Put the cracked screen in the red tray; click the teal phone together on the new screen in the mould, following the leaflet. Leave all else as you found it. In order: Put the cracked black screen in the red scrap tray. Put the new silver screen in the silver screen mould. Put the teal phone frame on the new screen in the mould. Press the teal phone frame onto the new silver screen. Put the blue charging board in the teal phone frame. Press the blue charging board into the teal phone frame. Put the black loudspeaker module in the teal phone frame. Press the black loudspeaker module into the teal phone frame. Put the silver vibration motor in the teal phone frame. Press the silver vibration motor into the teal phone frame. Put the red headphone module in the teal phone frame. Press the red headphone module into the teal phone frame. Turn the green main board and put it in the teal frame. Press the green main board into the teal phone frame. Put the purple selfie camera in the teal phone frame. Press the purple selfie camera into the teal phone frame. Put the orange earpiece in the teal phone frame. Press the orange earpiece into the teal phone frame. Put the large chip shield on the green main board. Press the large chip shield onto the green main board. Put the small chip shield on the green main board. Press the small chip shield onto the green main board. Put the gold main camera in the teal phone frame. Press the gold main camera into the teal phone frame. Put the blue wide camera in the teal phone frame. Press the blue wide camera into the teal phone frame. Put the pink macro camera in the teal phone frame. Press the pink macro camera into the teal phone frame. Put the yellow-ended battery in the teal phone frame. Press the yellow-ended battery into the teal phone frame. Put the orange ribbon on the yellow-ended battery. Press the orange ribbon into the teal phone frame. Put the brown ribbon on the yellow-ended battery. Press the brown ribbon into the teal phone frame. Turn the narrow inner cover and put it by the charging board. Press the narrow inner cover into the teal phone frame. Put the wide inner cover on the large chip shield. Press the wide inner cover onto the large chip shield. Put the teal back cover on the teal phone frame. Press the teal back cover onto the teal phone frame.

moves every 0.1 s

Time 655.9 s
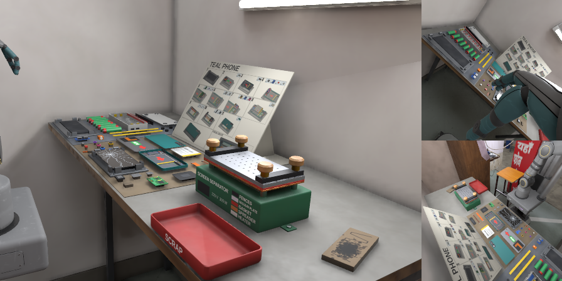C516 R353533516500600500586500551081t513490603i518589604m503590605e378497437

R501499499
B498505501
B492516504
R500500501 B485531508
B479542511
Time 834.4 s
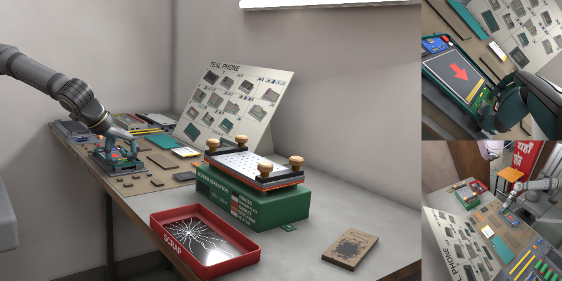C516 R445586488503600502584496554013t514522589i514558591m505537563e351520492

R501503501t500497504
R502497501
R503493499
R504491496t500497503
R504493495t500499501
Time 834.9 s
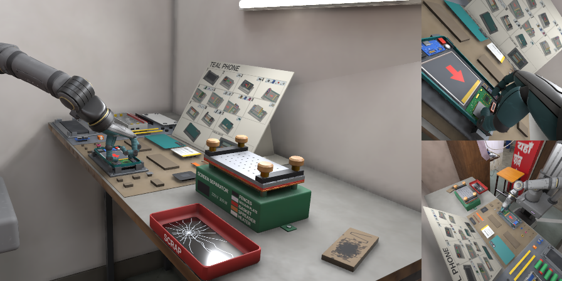C516 R446584488504600502584496554016t514519593i514558591m505537563e351520492

Rt500501498
hold
hold
R505493498t500503499i500497500
R511487495500500501500t500502499i500498500m500500499
R526487487499500502500t500502499m500500498
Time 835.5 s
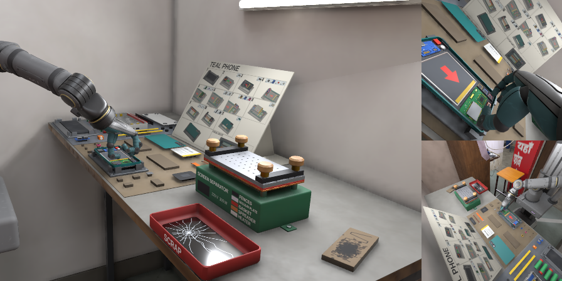C516 R447581487504600503584495554012t514522591i514556591m506537563e352519491

R539494480498500503500t500500499m499500500e548493497
R544504477498500503500t500501500i500498500m500500499e555496496
R539511480499500503500i500499500m500500501e550500496
R526516487i500498499
R514518493i500500501
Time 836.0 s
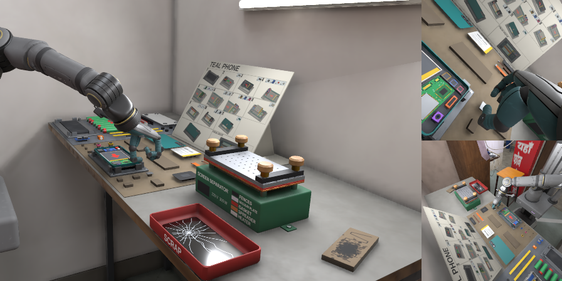C516 R463583480500600500584500554010t514523590i515555591m505537562e372517490

R506513497i500500501
R502507499i500501500
hold
hold
hold
R500504499
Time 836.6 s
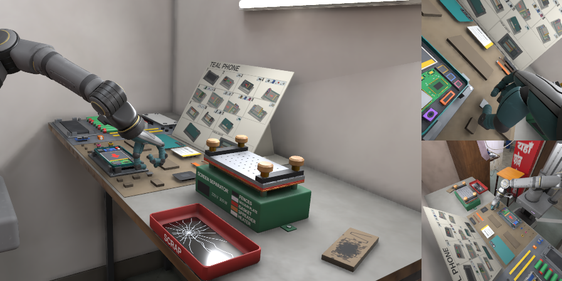C516 R464586479500600500584500554010t514523590i515556591m505537562e374518490

R500507499499500500500
R500510499
R500509499
R500507499
hold
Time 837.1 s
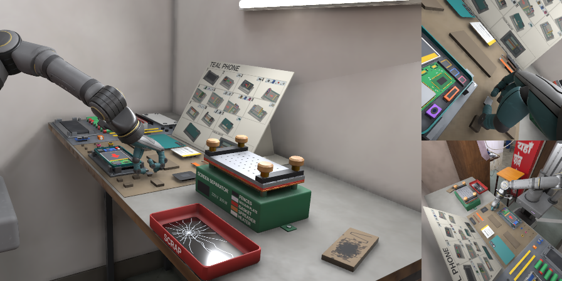C516 R464589479500600500584500554010t514523590i515556591m505537562e375519491

hold
Rt500502500i500498500
Rt500505500i500495500
hold
Ri500495500
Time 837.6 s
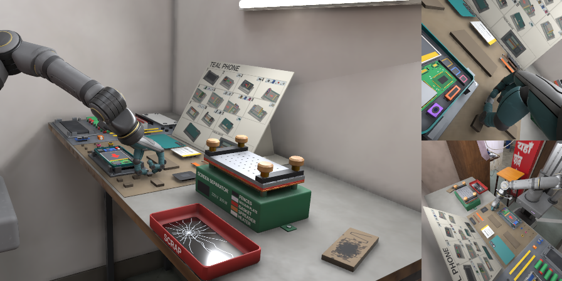C516 R464590479500600500584500554005t514527590i515552592m505537562e375519491

Rt500497500i500499500
Rt500499499i500499499m500500499
Rm500500498
Ri500498499m500500497
hold
Rt500501500m500500498
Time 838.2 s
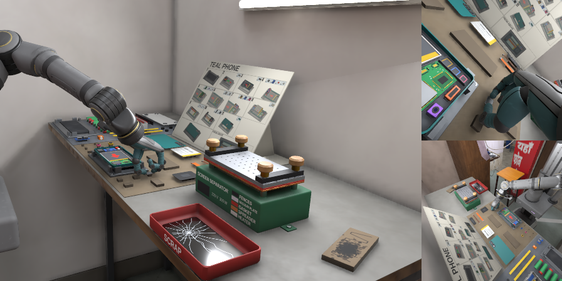C516 R464590479500600500584500554005t514526590i515551591m505537560e375519491

hold
hold
R500492500
R500484500
R497476502
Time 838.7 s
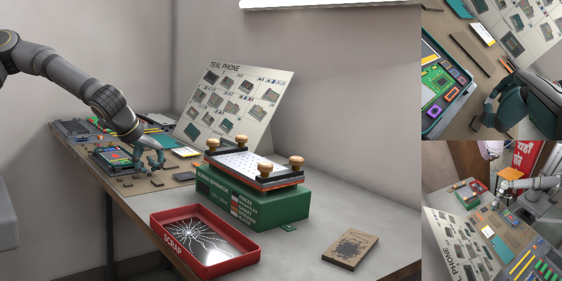C516 R464588479500600500584500554005t514526590i515550591m505537559e374518490

R492474505e483497501
R479479515e469499504
R467485523e457503507
R461495526e452505507
R464501524e457508505
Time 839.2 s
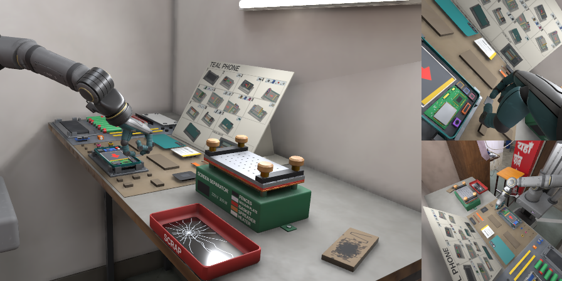C516 R456580484500600500584500554005t514526590i515550591m505537559e361518492

R475509517e471507503
R486513510e485505502
R495511504e496502501
Re500501501
R500502500
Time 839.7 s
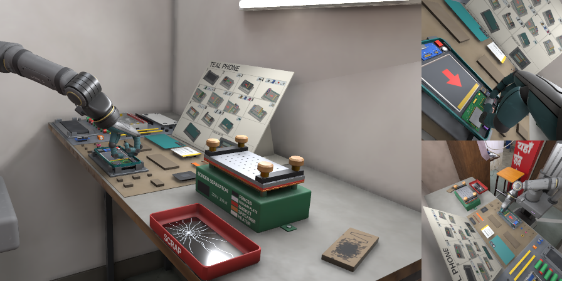C516 R447583489500600499584500554005t514526590i515550591m505537559e353520492

Rt500502500
hold
R501501499
R501503499501501501500i500498500
R501506499502502502500i500499500
